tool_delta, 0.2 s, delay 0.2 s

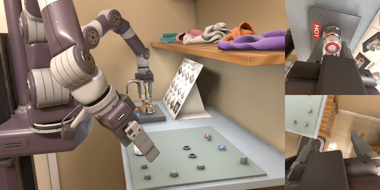R -22 237 577, 47 83 29, 53 -1 -85, 94. L -3 322 1480, 1 100 1, 99 -1 13, 45. Base. Camera 423, -1 21 98, 100 6 0

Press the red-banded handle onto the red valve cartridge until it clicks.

R500500500500500500500 L497498517501499500489 B500500500
